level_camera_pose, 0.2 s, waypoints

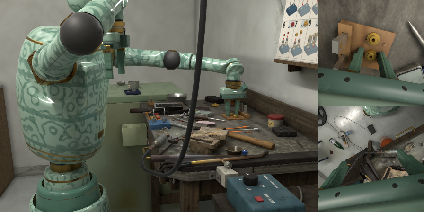R -136 107 974, 0 100 0, 17 0 98, 110. L 330 358 1414, -1 100 1, -99 -1 -14, 33. Base. Camera 376, -1 22 98, 100 2 0
R466527494500600500517500598110 L583589603499600501401499486033 B500500500

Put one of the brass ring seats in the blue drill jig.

L583589604500600501401500486019
